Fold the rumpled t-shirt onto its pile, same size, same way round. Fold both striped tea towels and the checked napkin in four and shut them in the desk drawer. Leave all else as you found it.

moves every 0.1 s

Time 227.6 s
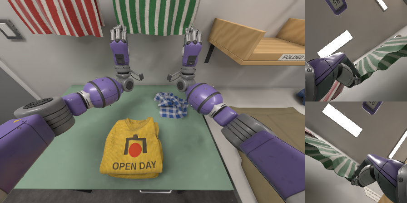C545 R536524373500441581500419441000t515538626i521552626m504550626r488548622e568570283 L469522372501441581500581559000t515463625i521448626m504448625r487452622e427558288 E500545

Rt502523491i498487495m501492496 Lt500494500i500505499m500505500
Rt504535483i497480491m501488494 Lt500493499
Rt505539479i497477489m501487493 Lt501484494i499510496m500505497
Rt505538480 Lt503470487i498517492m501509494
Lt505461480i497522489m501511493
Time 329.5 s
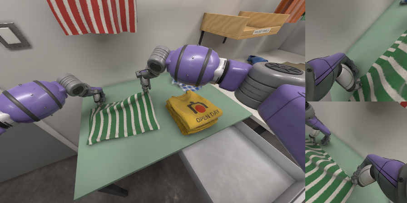C545 R489585355500600500452500588000t515541625i522548625m508550626r487547622e566536295 L423608352500600497502497400026t515474624i521433625m504432625r487432622e390553262 E500545

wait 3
L500501499t500498501i500503500m500503500r500504500
L500501497t500496500i500505500m500505500r500506500
L500501496t500496500i500506500m500505500r500506500
L500501496t500495500i500506500m500505500r500506500
L500501497i500506500m500505500r500506500
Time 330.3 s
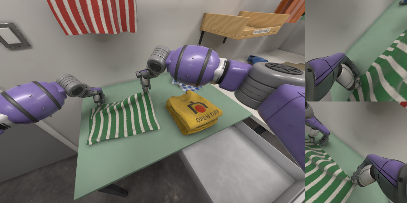C545 R489585355500600500452500588000t515541625i522548625m508550626r487547622e566536295 L423608351500600497502497400016t515469624i521438626m504437625r487438622e389553261 E500545

L500501497t500497500i500506500m500505500r500506500
L500501496t500496500i500506500m500505500r500506500
L500501496t500496500i500506500m500505500r500506500
L500501497i500507500m500505500r500506500
L500501497t500497500i500507499m500506500r500506499
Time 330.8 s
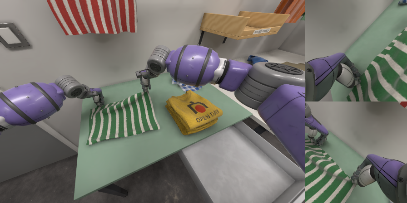C545 R489585355500600500452500588000t515541625i522548625m508550626r487547622e566536295 L423608350500600497502497400002t515463624i521446626m504445626r487448622e388553260 E500545

Lt500496500i500507498m500506499r500506499
Lm500506499
Lt500495500m500506499
Lt500495500
Lt500494499
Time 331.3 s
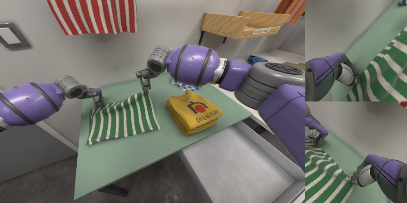C545 R489585355500600500452500588000t515541625i522548625m508550626r487547622e566536295 L423608349500600497502497400000t515461625i521451625m504452625r487453621e388553260 E500545

Lt500493499
L499501500t501491498m501502499
L498497500t503479492i498510496m501506497
L498492498501499500500t504468484i497518492m501510495e496493498
L498484496502498500500t505465480i497521489m501511494
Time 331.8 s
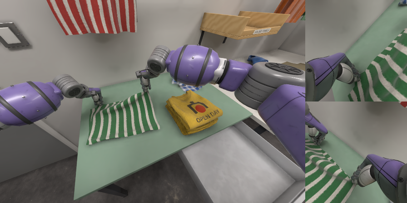C545 R489585355500600499452500588000t515541625i522548625m508550626r487547622e566536295 L423606348500600498503498400000t515455624i522449626m506453626r487453621e387551259 E500545

L497479494503497500500t505467481i498522489
R501499499 L497478492502497500500i496522489
L497479491501497500500
R500500499 L497480489500497500500
L498481487500497500500t501504501i499501500m500496500r500496500
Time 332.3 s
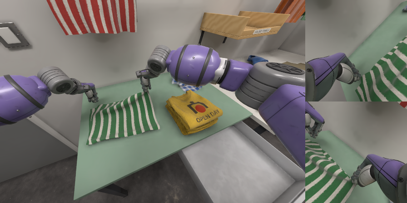C545 R489585354500600500452500588000t515541625i522548625m508550626r487547622e566536295 L421596344500600500508500400000t514453623i522449626m504453625r487453621e383547255 E500545

R500500498 L498482485500497500500
L499483484500497500500t500504500i500501499
R500500499 L499485483t500493497i500505498m500500499
R500500499 L499486482499498500500t501492497
L499489485499498500500t501496499i500499500m500501500
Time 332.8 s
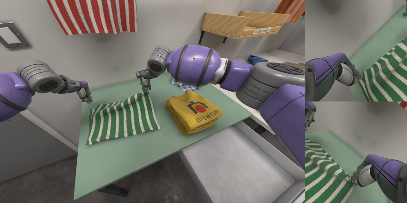C545 R489585354500600500452500588000t515541625i522548625m508550626r487547622e566536295 L421586335500600500513500401000t513458624i522451625m504450625r487450621e380543249 E500545

R500500499 L499493489i500499500
L500497494500499500500t501497499
Lt501497499i500498501
hold
hold
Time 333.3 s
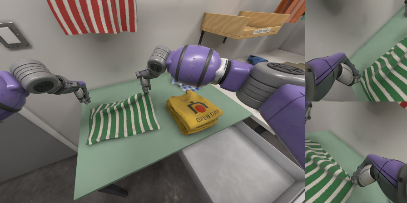C545 R489585353500600500452500588000t515541625i522548625m508550626r487547622e566536294 L420585332500600500514500401000t514458624i522449626m504450625r487450621e379541247 E500545

Lt501496499i500501500
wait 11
L501501503500501500500r500499500
L502504507500502500500t501502500i500495501m500495500r500494501
L502507511499503499500t501513501i500487501m500489501r500485501
L503509513499504499500t501520500i501481500m500478502r500482501
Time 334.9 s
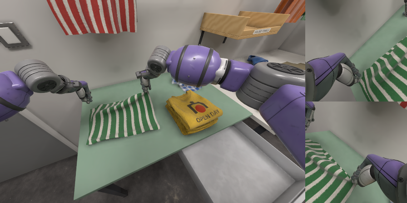C545 R489585354500600500452500588000t515541625i522548625m508550626r487547622e566536295 L421587335500600500512500401000t514461624i522445627m504446626r487443622e380543249 E500545

L503510515499504500500t500518500i499484500m500485500r501488499
L503510514499504500500t500510500i499490499m500490499r500491499
L502511514500503500500
L502512513500502500500
L502512512499502500500e506503510
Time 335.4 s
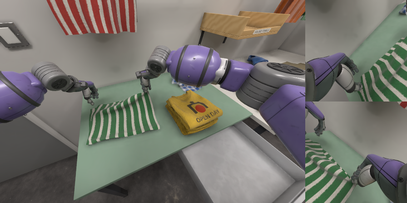C545 R489585354500600500452500588000t515541625i522548625m508550626r487547622e566536294 L422592343500600498506498400034t515478625i521428626m504429626r487428621e383546255 E500545

L502513512499502500500e506502510
L501513512500502500500
L501513510
L501511508500501500500
L501509506
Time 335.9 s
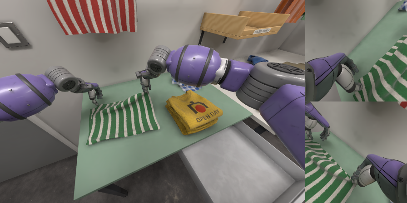C545 R489585353500600500452500588000t515541625i522548625m508550626r487547622e566536294 L423599348500600497502497400034t515478625i521428626m504429626r487428621e386548259 E500545

hold
L500501501
hold
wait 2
L500505500499502500500
L500511501499503500500
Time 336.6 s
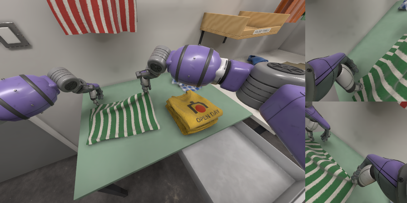C545 R489585353500600500452500588000t515541625i522548625m508550626r487547622e566536294 L423600349500600497502497400034t515478625i521428626m504429626r487428621e387549260 E500545

L500514501499503500500
L500513501499503500500
L499513500499503500500
L499512500500503500500
L500507501500502500500
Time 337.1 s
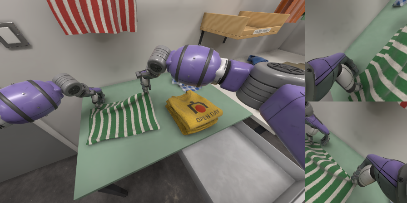C545 R489585353500600500452500588000t515541625i522548625m508550626r487547622e566536294 L423608349500600495495495400034t515478625i521428626m504429626r487428621e388551260 E500545

L500503500
hold
hold
L500502498t500493500i500506500m500506500r500504500
L500502497
L500502496t500493500m500506500r500504500
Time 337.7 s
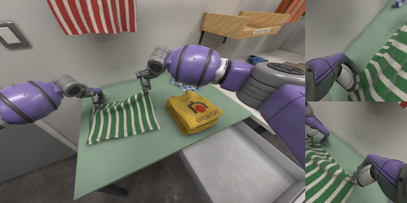C545 R489585353500600500452500588000t515541625i522548625m508550626r487547622e566536295 L423608349500600495495495400029t515475625i521430626m504432626r487430621e388551260 E500545

L499502496t500494500i500507500m500506500r500504500
L499502496t500495500i500506500m500506500r500504500
L499502496t500495500i500507500m500506500r500504500
L500502495t500494500i500507500m500506500r500504500
L500502495t500494500i500507500m500506500r500504500
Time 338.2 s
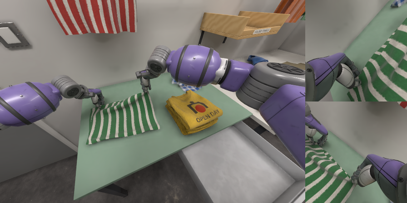C545 R489585353500600500452500588000t515541625i522548625m508550626r487547622e566536295 L423608348500600495495495400012t515467625i521439626m504441626r487436621e387551259 E500545

L500502496t500494499i500508499m500506499r500504500
L499502496t500494499i500508499m500506499r500504500
Lt500494500i500508499m500506500r500504500
L500501497t500495500i500507499m500505500r500504500
Lt500493500i500505499m500505500r500505500
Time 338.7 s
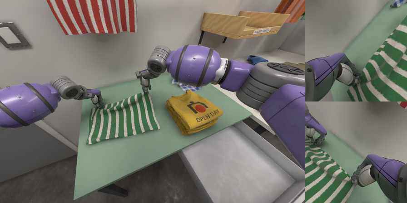C545 R489585353500600500452500588000t515541625i522548625m508550626r487547622e566536295 L423608346500600495495495400000t515462626i522447626m504449626r487442621e386551258 E500545

Lt501489496i499508497m500503498r500508500
Lt502475490i498516494m501507496r500509500
L499503499t504463481i497523489m501512493
Lt505460479i496523488
Li495522489
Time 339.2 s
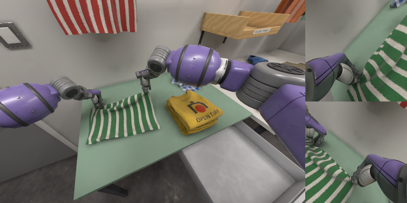C545 R489585353500600500452500588000t515541625i522548625m508550626r487547622e566536295 L423608346500600495495495400000t514459625i522449626m502451625r487452621e386551258 E500545

Lt506462480i496523488
L499501499
L498497498501498500500
L497491496502496500500
L497487496502495501500
L498487496502495500500
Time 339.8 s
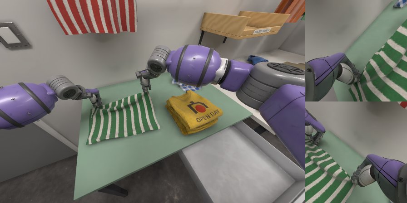C545 R489585353500600500452500588000t515541625i522548625m508550626r487547622e566536295 L422605344500600497499497400000t514458625i523449626m502451626r487453621e385550256 E500545

L498487497502495500500
L498488497502495500500
L499492498
L500497499
hold
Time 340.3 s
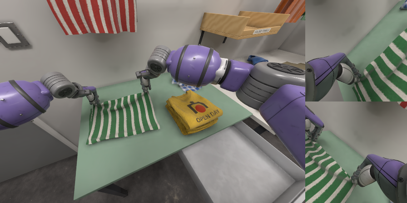C545 R489585353500600500452500588000t515541625i522548625m508550626r487547622e566536295 L421600343500600500506500400000t514458625i523449626m502451626r487453621e383548254 E500545

hold
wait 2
L500496497
R500500499500501500500 L500492493500499500500
L500487488500498500500
R499500499 L500484485500497500500
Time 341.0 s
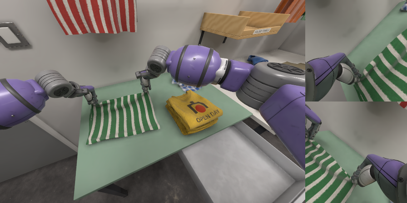C545 R489585353500600500453500588000t515541625i522548625m508550626r487547622e567536294 L422597340500600500507500400000t514458625i523449626m502451626r487453621e382547252 E500545

R499500499500501500500 L499482483500496500500
L499482483500496500500
R500501499500502500500 L498483482500494500500
R499503500 L497486484500493500500
R497509504500501500500 L496496493500495500500
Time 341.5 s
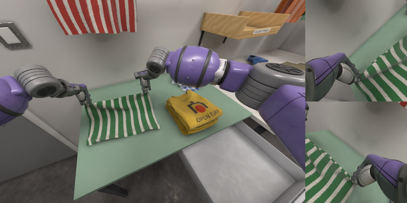C545 R489586353500600500455500589000t515541625i522548625m508550626r487547622e566537295 L420588331500600501517501402000t514458625i523449626m502451626r487453621e379543247 E500545

R495515509 L495508504499497500500
R494520513500501500500 L494518510499498500500e503503506
R494521513 L494520511
R494521511 L495520509
R495522509 L496521508
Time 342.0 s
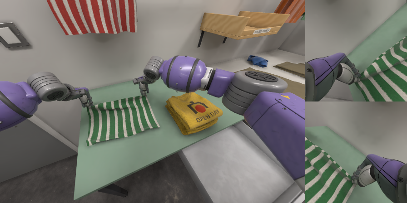C545 R485596359500600499456501590000t515541625i522548625m508550626r487547622e559542295 L418597336500600500520500402000t514458625i523449626m502451626r487453621e380545249 E500545

R496522508501500500500 L497521507
R497523507e490509500 L497522506
R498519505 L499519504
R498513502 L499513502
R499508501 L500507500
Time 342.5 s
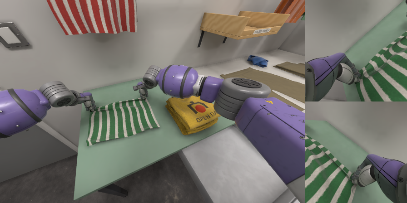C545 R484606362500600500456500590000t515541625i522548625m508550626r487547622e555546295 L417606338500600500520500402000t514458625i523449626m502451626r487453621e381548250 E500545

hold
hold
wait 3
R500501501 L499501501
R499502502 L498502502
R499502502 L498502502
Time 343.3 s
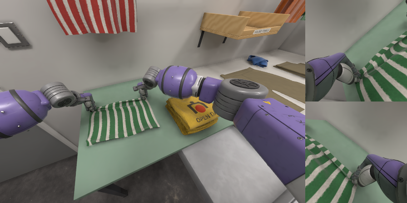C545 R484607362500600500456500590000t515541625i522548625m508550626r487547622e554547295 L416607338500600500520500402000t514458625i523449626m502451626r487453621e381549250 E500545

hold
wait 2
R500500500
R500500501t504531484i497484492m497489494r500502500 L500500501t505468484i496520491m503508495r500498501
R499500503t502513494i499497498m496500497r499510501 L500500503t503487493i498505497m502498498r500491501
R498500504t500490500i500515502m496514499r500515500 L499500505t502509499i499488500m501487500r500480502
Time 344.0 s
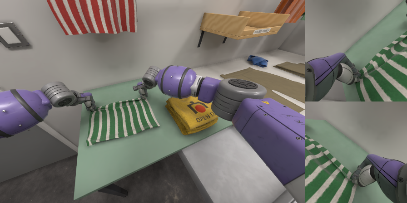C545 R483607363500600500456500590000t514542624i522550625m505552626r487552622e553547295 L416607339500600500520500402000t513457624i522448626m503448625r487448622e382549251 E500545

R498500504t500481501i500517501m498517499r500516500 L499500505t501518500i499484500m501486500r500482500
R498500505t501479500i499519499m499517499 L499500505t502521501i498482499m501485500r501487499
R497500504t500488500i499511499m500509500r500509500 L499499504t500514501i499490499m501490500
R497500504t500497499i499504499m500503500 L499500504t500504500i500497499
R498500504t500501500 L499500504i500501500r500499500
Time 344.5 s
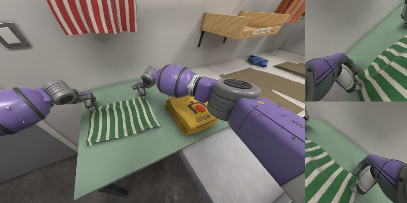C545 R482607365500600500456500590031t515523624i521570625m504570625r487568622e550547295 L416607342500600500520500402031t515477624i521430625m504431625r488431622e383550252 E500545

R498500504i500499500 L499500505
R498500504 L499500505
R498500503
L500500502
R500500501 L500500501
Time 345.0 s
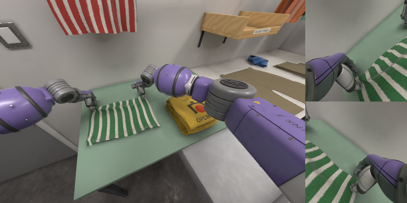C545 R482607367500600500456500590029t515525624i521569625m504569625r487569622e548547295 L415607344500600500520500402030t515476624i521431625m504431625r488431622e383550253 E500545

hold
hold
R499492502500499500500t500497500i500503500m500503500r500503500 L499492501500502500500t500503500i500497500m500497500r500496500
R499483503500496500500 L498483503500504500500
R497478500500491500500 L498480503501508500500m500498500r500497500
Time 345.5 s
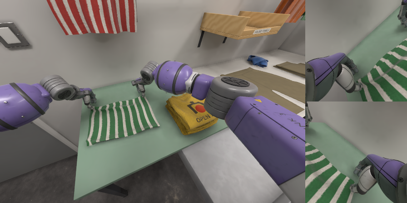C545 R481602368500600500452500588034t515522624i521571625m504572625r487572622e548546296 L415602344500600500516500401034t515478624i521429625m504428625r488428622e383549253 E500545

R496479494500487500500 L499483501501512500500
R492482485500485500500 L500487499500515500500
R488484477500483500500e511492501 L500489498500517500500
R485487471500483500500e511493500 L500492497500516500500
R483489467500484500500e509495500 L499494497501515499500
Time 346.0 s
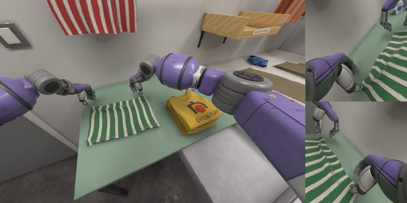C545 R476594359500600501431500573035t515522624i521572625m504572625r487572622e553542296 L415597344500600501490501400035t515478624i521428625m504428625r488427622e381545251 E500545

R481492463499484500500 L499495497501515499500
R480493463499485500500 L499496496500515500500
R478494463499485500500 L500497497500515500500
R478496464500484500500 L500498497500516500500
R479498466500484500500 L500499496501516500500
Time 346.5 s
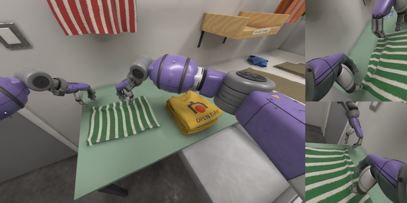C545 R465591338500600501412500548035t515522624i521572625m504572625r487572622e554542296 L415595342501600502460502408035t515478624i521428625m504428625r488427622e380544249 E500545

R479499468499484500500e492500501 L499500496501516500500
R479499469499484500500e490499501 L499500497500516500500
R478500469500485500500 L500500497500517499500
R478501470500485500500 L500500498500517499500
R478502470499485500500 L500501497500517500500
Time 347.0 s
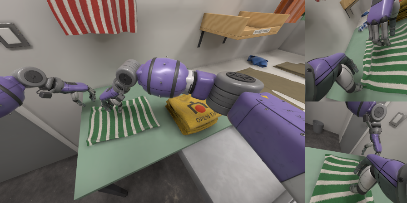C545 R453591321500600500402500521035t515522624i521572625m504572625r487572622e549543296 L414595340502600502435503424035t515478624i521428625m504428625r488427622e381545250 E500545

R477502471499485500500 L500500497501517500500e503500507
R476503470500485500500 L499500497501517500500
R476504470500485500500 L500500497500517500500
R476505470500485500500 L500501497500517500500
R475506471500484501500 L500501497500517499500
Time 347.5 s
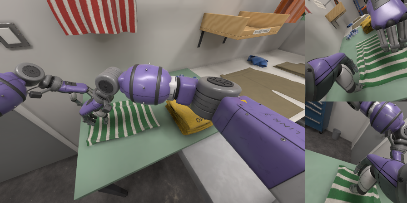C545 R440593305500600500400500493035t515522624i521572625m504572625r487572622e538546295 L414595338503600502415504448035t515478624i521428625m504428625r488427622e383546254 E500545

R475507473500485500500e475504495 L500501497500516499500
R479507477500488500500e479503495 L500501498500513500500
R485505483500492500500e484502496 L500501499500509500500
R493503492499496500500 L500501499500505500500
R498501497
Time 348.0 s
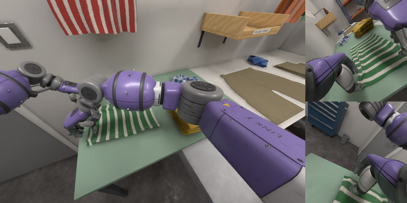C545 R432595297500600500403500477035t515522624i521572625m504572625r487572622e528547293 L415595338504600502407505464035t515478624i521428625m504428625r488427622e386548258 E500545

hold
hold
R499503500 L500504500
R498507499500499500500 L500508500
R497511499 L499512500
R496514499500498501500 L499514500
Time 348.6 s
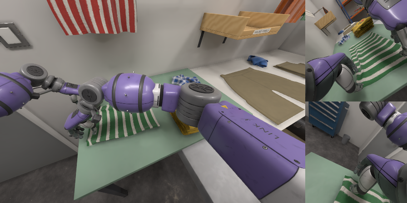C545 R432598296500600500403500476035t515522624i521572625m504572625r487572622e527549292 L414598338504600502407505464035t515478624i521428625m504428625r488427622e386549259 E500545

R497516498500498501500 L500516500
R498515499500498501500 L500516500
R498515499 L500515500
R499516500 L500515500
R499514500 L500512500
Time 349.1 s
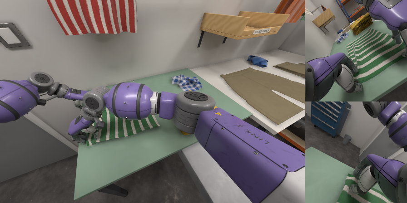C545 R430606296499600499404499474035t515522624i521572625m504572625r487572622e526554290 L414607337504600501407505464035t515478624i521428625m504428625r488427622e387552259 E500545

R500509500 L500508500
R500505500 L500504500
R500502500
hold
hold
R501501500t500505500i500495500m500495500r500494500 L501502500t500495500i500504500m500505500r500505500
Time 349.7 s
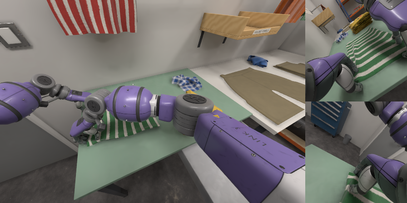C545 R430608296499600500404499474035t515522624i521572625m504572625r487572622e525556290 L414608338504600502407505464035t515478624i521428625m504428625r488427622e387553259 E500545

R503501501 L503502501
R503501501r500494500 L504502501i500504500m500505500r500505500
R503501501t500504500i500495500m500495500r500494500 L504502501t500495500i500504500m500505500r500505500
R503502501t500504500i500495500r500494500 L503502501t500495500i500504500m500505500r500505500
R504502502i500495500m500495500r500494500 L504502501t500495500i500504500m500505500r500505500
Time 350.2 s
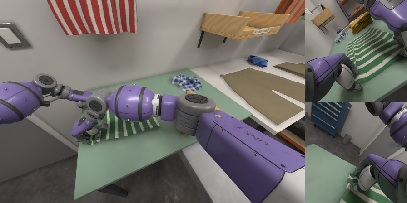C545 R432608296499600500404499474022t515527624i521564626m504565625r487562622e527556290 L416608338504600502407504464023t515474625i521435625m504436625r488436622e388553260 E500545

R504501502t500504500i500495500m500495500r500494499 L504503502t500494500i500504500m500505500r500505500
R504502501t500504500i500495500m500495500r500494499 L504503502t500494500i500504500m500505500r500505500
R504502501i500494500m500495500r500494500 L504503501t500494500i500504500m500505500r500505500
R504502502t500504500i500494500m500495500r500495500 L504503501t500492499i500504500m500505500r500505500
R504502502t501505500i500493500m500495500r500495500 L504503501t500492499i500505500m500506500r500505500
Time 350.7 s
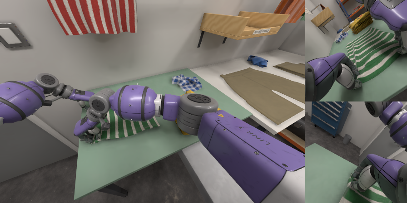C545 R433608297499600500404499474012t515531624i521558626m504558625r487554622e528556291 L417608339504600502407504464013t515470625i521441625m504443626r488443622e388553260 E500545

R504502502i500493499m500495500r500494500 L504503501t500491499i500505500m500506499r500505500e500498501
R504502501t500505500i500492499m500494500r500494500 L503503501t500493499i500505500m500506500r500505500
R503502501t500506500i500492499m500494500 L502503501t500493499i500505500m500505500r500505500
Rt500506500i500493499m500494500 Lt500496499i500505500m500505500r500506500
Rt501507499m500494499 Li500506499m500505499
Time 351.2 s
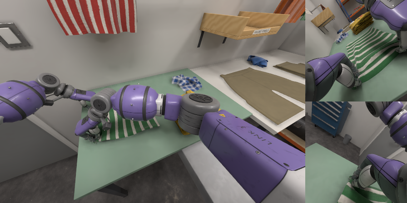C545 R434608297498600500404498474001t514535625i522550625m504552626r487548622e529556291 L419608339504600502407505464004t515468626i521447626m504450626r488451622e388552261 E500545

Rt501505499m500498499 Lt500496499i500507499
R501503501t503518494i498490496m501495497 Lt501488497i500505498m500503498
Rt504530487i497483493m501491495 Lt502474491i499512495m501506496
Rt506537481i497478489m501488493 Lt504462483i498518491m501509495
Lt505459481i498520490m501509495
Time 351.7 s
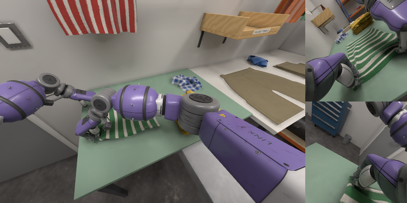C545 R434608297499600500404499474000t512539624i521547625m501550625r487547622e530556291 L419608339505600502407505464000t515464625i521450625m505454624r488453622e388552261 E500545

Rt507535482 Lt505461481
hold
L499503500
R501499500e500495502 L500500501500500501500
R501494500500500499500 L500496501
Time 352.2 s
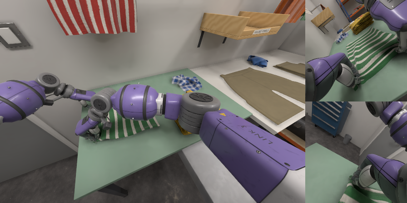C545 R435608297499600500404499474000t512540624i521548625m501550625r487547622e530555291 L419607339504600502407504464000t514463625i520449626m503455624r488453622e388552261 E500545

R501488500 L501489501499500502500
R501484500 L501484500
R502482500m503489495 L502481500500500502500
R502481500 L502481500
R501484500 L501484501499500501500
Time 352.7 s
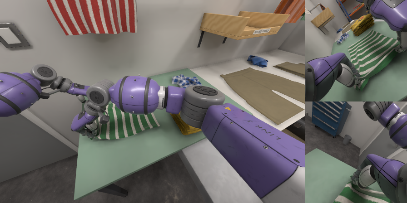C545 R435600297499600500404499473000t512540624i521548625m501550626r487547622e531551293 L419600339501600501407501464000t514462625i520449626m503455624r488453622e387549261 E500545

R501488500500500499500 L501489501499500501500
L501494500
R500498500
R500500500
hold
R500501500
R500505500 L499506500
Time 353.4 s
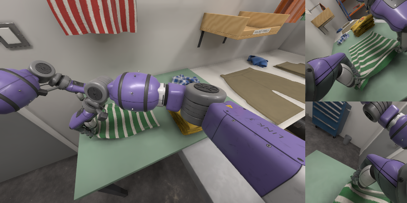C545 R436597297500600500404500473000t512540624i521548625m501550626r487547622e531549293 L420597339500600500407500464000t514462624i520449626m503455624r488453622e387548261 E500545

R499511499 L499512500
R499515499 L500515501
R499515500 L500516501
R499515500 L499516500
R499514500 L499515500
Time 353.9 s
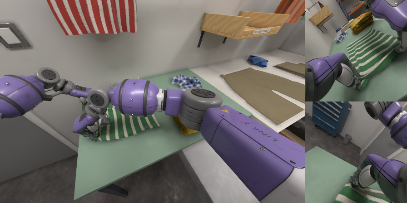C545 R435604297500600500404500473000t512540624i521548625m501550626r487547622e530553292 L419604339500600500407500464000t514462625i520449626m503455624r488453622e388551261 E500545

R499509499 L500510500
hold
L499502500
hold
hold
L498501499m502507496
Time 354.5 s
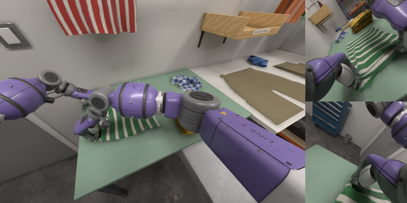C545 R435606297500600500404500473000t512540624i521548625m501550626r487547622e530554291 L419606340500600500407500464000t514462624i520449626m503455624r488453622e389552261 E500545

L497501499t504474488i499513494m501500499r499494501
L496501499t501498497i501492500m500485501r499484501
L496500499t501517500i501481500m499471504r500477500
L497500498t501523501i502479499m499473502r500477500
L497500498t500523502i501480498m502479500r501487499
